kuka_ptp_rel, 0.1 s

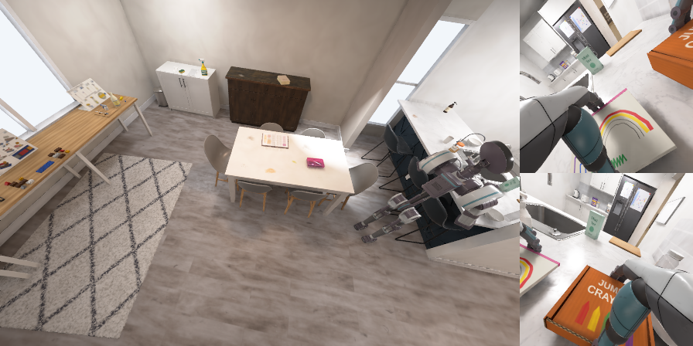R joints 41 12 -26 98 -2 -87 52, 778 -103 212, 14 12 -98, 91 -41 8, 119, tips 22 -21 148, 30 136 149, 6 135 153. L joints 54 17 -29 73 30 -63 -5, 892 141 180, 13 5 -99, -90 42 -10, 119, tips 22 26 145, 31 -138 149, 7 -138 153. Torso joints 555. Base. Camera -1908 -327 1660, 23 56 -79, 96 -27 8

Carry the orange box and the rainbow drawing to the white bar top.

R: PTP_REL {A1 -0.17, A2 -0.20, A3 0.46, A4 -0.92, A5 0.78, A6 0.26, A7 -0.14}
R: GRIP(118.9)
L: PTP_REL {A1 0.36, A2 -0.38, A3 -0.30, A4 -1.27, A5 0.03, A6 -0.37, A7 -0.25}
